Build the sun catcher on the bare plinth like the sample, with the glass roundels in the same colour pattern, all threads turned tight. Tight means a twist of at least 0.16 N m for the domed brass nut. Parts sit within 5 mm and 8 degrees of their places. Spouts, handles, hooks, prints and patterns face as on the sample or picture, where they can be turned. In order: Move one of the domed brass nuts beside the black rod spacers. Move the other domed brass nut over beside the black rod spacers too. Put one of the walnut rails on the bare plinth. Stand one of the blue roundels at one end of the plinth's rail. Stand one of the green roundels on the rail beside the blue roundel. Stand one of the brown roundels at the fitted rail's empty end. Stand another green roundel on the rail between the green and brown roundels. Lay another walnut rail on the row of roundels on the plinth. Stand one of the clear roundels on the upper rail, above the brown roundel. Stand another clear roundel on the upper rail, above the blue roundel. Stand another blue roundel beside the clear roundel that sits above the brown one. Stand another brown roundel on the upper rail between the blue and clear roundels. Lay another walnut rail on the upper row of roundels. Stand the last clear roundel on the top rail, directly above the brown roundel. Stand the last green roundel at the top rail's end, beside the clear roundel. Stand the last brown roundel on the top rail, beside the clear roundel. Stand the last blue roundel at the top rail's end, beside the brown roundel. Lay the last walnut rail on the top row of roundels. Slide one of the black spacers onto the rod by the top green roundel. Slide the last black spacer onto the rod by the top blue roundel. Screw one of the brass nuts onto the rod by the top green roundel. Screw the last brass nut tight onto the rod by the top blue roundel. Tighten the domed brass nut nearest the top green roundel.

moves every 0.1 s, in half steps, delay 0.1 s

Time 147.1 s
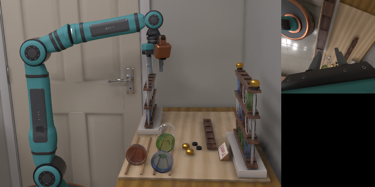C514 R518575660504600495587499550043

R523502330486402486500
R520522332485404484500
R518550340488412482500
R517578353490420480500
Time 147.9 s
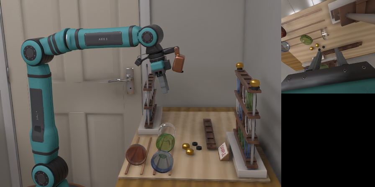C514 R524594614524597497515499599043

R497622494498498498500
R498586500
R498546502
hold
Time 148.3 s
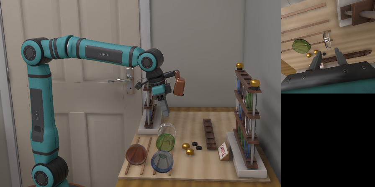C514 R524614613525597497513500599043

hold
R498498500
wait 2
R498514500500500500493
R498534502
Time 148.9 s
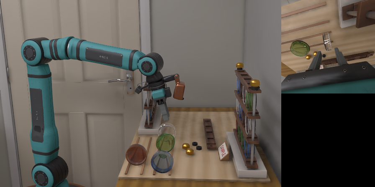C514 R524615613525597496513500599043

R498560502
R498576502
R498574500
R498562500
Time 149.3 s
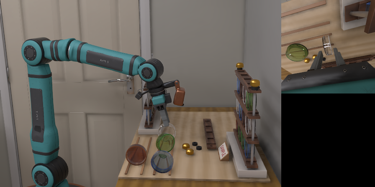C514 R524625613525597497513500599036

R498538500
hold
hold
hold
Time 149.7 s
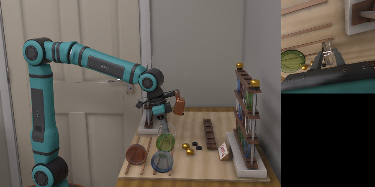C514 R524632613525597497513500599036

hold
R498498500500502500464
hold
hold
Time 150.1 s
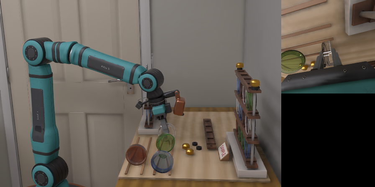C514 R524632613525597496514500599021

hold
R498490502
R498476502
R498448502
R500412500
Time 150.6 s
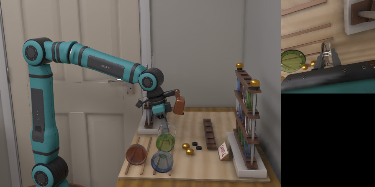C514 R524629613525597496514500599021

R500378502500496500500
R501354508500490502500
R502346526501472506500
R506350550499448512500
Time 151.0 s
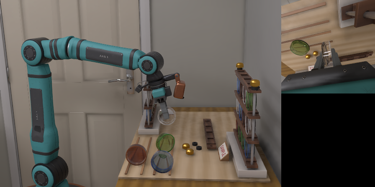C514 R524608614524597498509500600021

R506364574500424518500
R507382594496406522500
R499400610494398523500
R489414625490398524500
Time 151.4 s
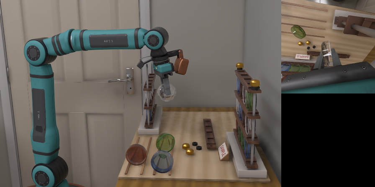C514 R526588627513599504463501593021

R473426631487400523500
R458436635483402520500
R443446634482402516500
R433452629483404514500
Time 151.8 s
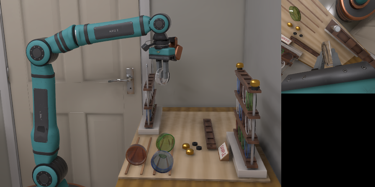C514 R520577649500600498419501559021

R432466614483412510500
R436480593484424509500
R453498567489444504500
R471514539495466503500
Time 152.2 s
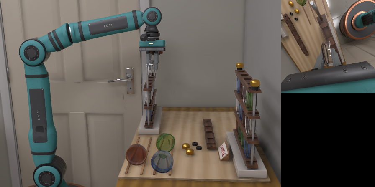C514 R510573665498599488402500518021

R485520517
hold
hold
hold
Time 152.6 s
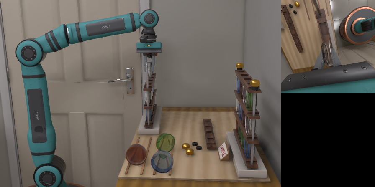C514 R509575667498599488401499511021

R498498500
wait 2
R498506500
R498514500
R498518500498500498500
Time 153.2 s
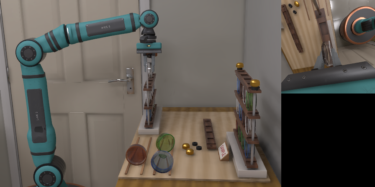C514 R509576667498599488401500511021

R498518500
R496516500
R498514500500500500500
hold
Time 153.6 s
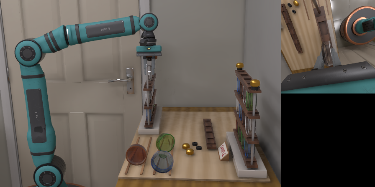C514 R509580668499599487401500511021

R498502498
hold
hold
hold
hold
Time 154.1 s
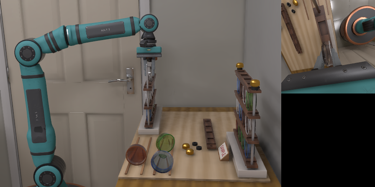C514 R509580667499599487401500511021

R498498500500500500514
hold
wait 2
R498490500
R498476502
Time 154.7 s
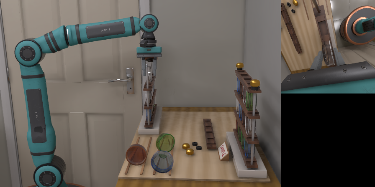C514 R509580667498599487401500511035

R498448502
R498414502502502500500
R494388483502510500500
R492374451506520499500
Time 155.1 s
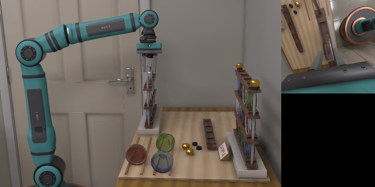C514 R509572668498599487401500512035

R491384412506532499500
R494406380508540497500
R498440358507546496500
R503470346507550496500
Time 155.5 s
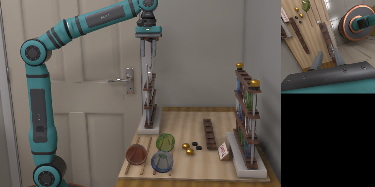C514 R509554654498600492404500528035

R513506344506550498500
R521542346504548498500
R524574356502544499500
R524598367502540499500
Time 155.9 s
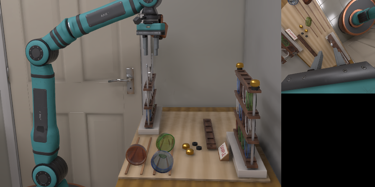C514 R511555629497600496415500553035

R522614379501538497500
R520624387500534497500
R519632392500532497500
R518636399500530497500
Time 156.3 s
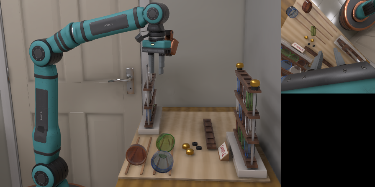C514 R515573610498600498428500570035

R515640402500528497500
R514642407500528497500
R512640414500526497500
R509632423500522497500
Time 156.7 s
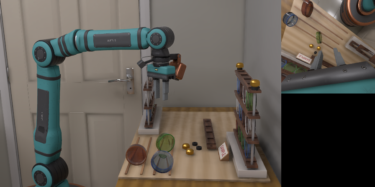C514 R518596594499600499441500580035

R506612440501518498500
R505584460501512498500
R502550478
R500524493
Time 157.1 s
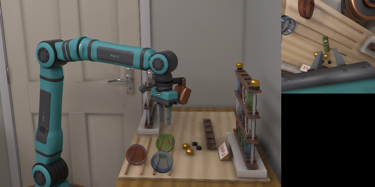C514 R519614584499600500449499586035

R498508499
hold
hold
hold
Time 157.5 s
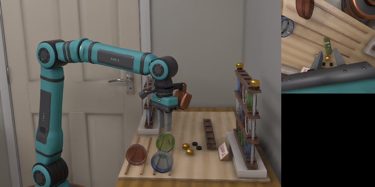C514 R519616583500600500449500586035

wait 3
R500496504
hold
hold
R499498502
hold
hold
R499514502500502500500
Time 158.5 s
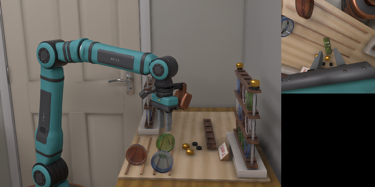C514 R520616583500600500449500586035

R498532503500506500500
R498556503
R498570503498506499500
R499570502
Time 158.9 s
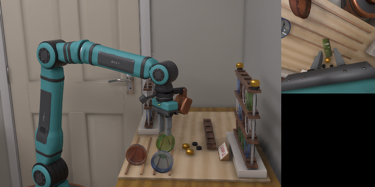C514 R520624584500600500452500588035

R499558502
R499536502
hold
hold
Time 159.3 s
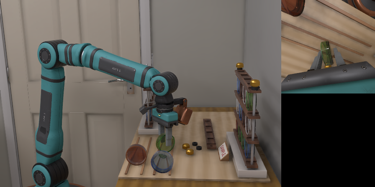C514 R520632584500600500452500588035

hold
hold
R497498501500500500464
hold
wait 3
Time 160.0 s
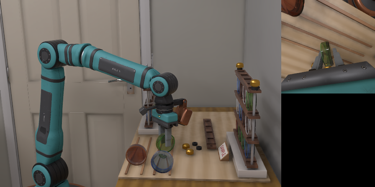C514 R520632584500600500452500588022

hold
R499488502
R499472502
R504442509501508498500
R514412524501524498500
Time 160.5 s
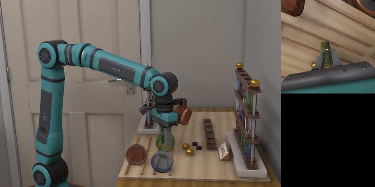C514 R520630584500600500453500588022

R528390549502548496500
R545388577502576496500
R555394604500598494500
R561404623500608492500
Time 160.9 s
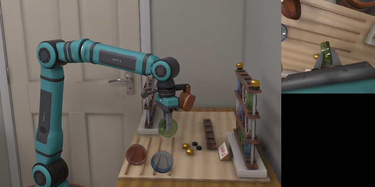C514 R525614592502600500480500598022

R555410636500610488500
R546414643498608486500
R529416647495606485500
R510416649490606484500
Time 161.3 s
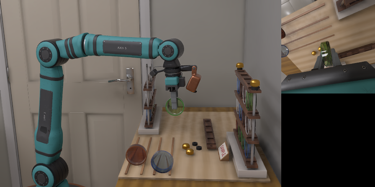C514 R534599613507600496540501592022

R482414641486606482500
R449410627481606481500
R416410606476606484500
R390412585474606488500
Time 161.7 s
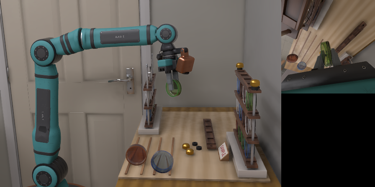C514 R531586636510598482585501553022

R379424565472600492500
R382442546476586496500
R407468529482564498500
R441496514490540501500
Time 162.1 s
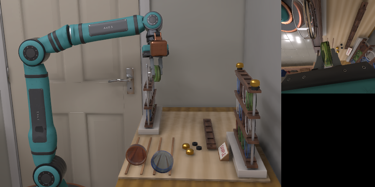C514 R512574647501594465600500502022

R468512505494520502500
R488514501498508502500
hold
hold
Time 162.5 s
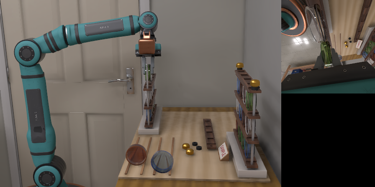C514 R507575648496592462599500489022

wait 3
R498498498
hold
hold
R496506498
R496514498
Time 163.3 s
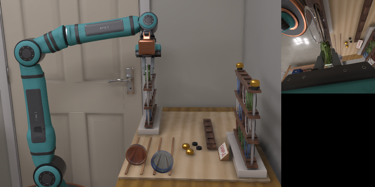C514 R507576648496592462599500489022

R496520498
R498520500
R498516500
R498512500
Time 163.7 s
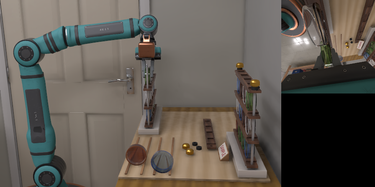C514 R507579648496592462599500489022

hold
hold
R498500500
hold
hold
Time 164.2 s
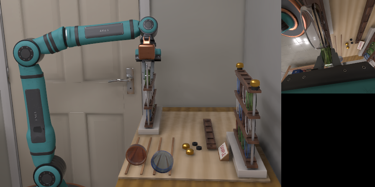C514 R507580648496592462599500489022

R498498500500500500514
hold
hold
hold
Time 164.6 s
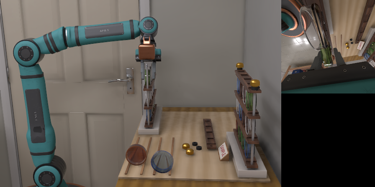C514 R507580648496592462599500489036

R496490502
R497476508
R499450512500498500500
R499416512502492500500
R499392490506478499500
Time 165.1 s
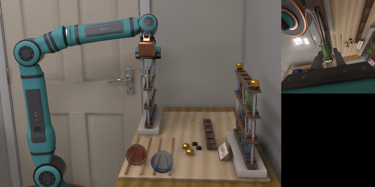C514 R507574649496592462600501491036

R494382454512458499500
R488398415516442501500
R485428386518432502500
R483472372516430503500
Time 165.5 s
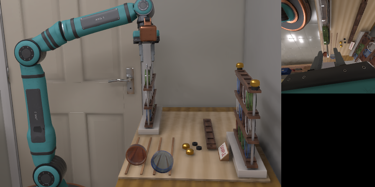C514 R506557639505595470598501518036

R482514367514432503500
R481550365512434503500
R480578367511438504500
R479598370510442507500
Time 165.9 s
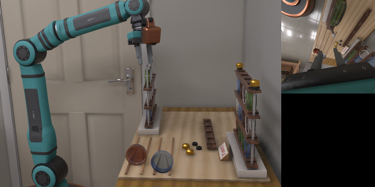C514 R504563617512598481585500553036

R477608375507444507500
R477614378507446508500
R475614377506446508500
R475612374507446510500
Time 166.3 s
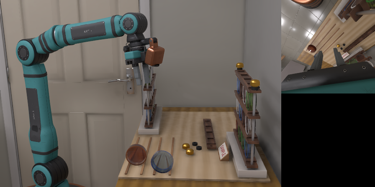C514 R500581597512599490564500577036

R473608371506446510500
R471604369506444513500
R471602366505442513500
R470598372505444515500
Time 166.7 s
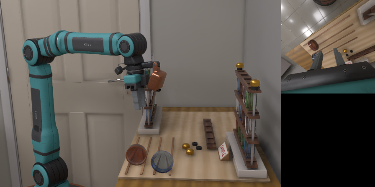C514 R496598575508600497537500593036

R472596382503450514500
R478584406502460512500
R484568440500474508500
R491546469499484504500
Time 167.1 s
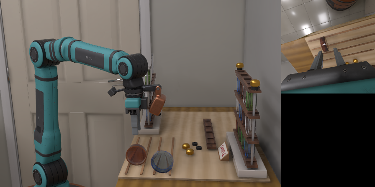C514 R492613558501600501513499599036

hold
R498508498498498500500
hold
hold
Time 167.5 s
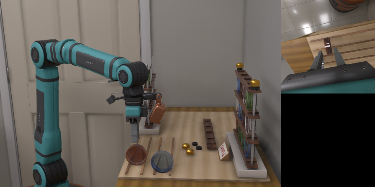C514 R492617556500600500510500599036

hold
hold
hold
R498496504
R501496506
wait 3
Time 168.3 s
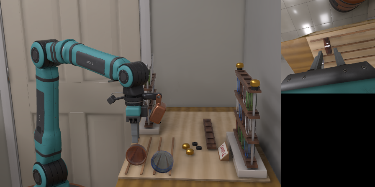C514 R492616557500600500510500599036

hold
R498512502500498500500
R498532502
R498556502
R498570502500498500500
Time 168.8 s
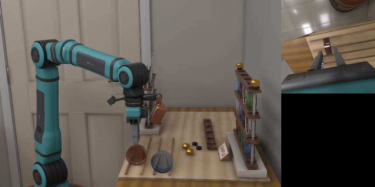C514 R492620557500600500510500600036

R498568502
R498558502
R498534504
R498516502
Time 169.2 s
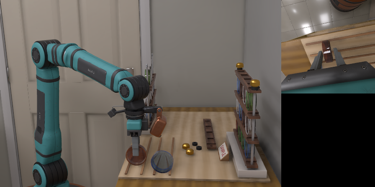C514 R492631557500600500509500600036

hold
R498498502
hold
hold
R500496502500500500464
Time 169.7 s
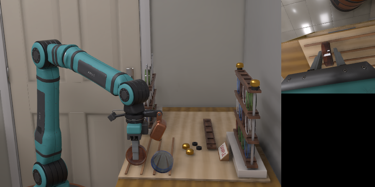C514 R492632557500600500509500600036

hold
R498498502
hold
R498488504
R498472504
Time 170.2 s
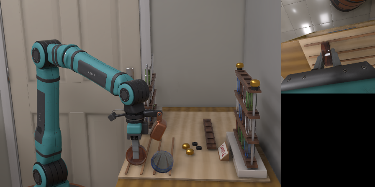C514 R492632557500600500509500600022

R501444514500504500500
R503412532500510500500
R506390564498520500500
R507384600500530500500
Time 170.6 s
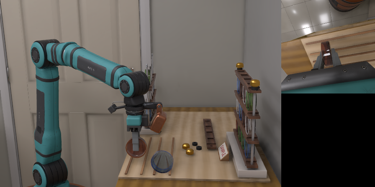C514 R493621561500600500513500599022

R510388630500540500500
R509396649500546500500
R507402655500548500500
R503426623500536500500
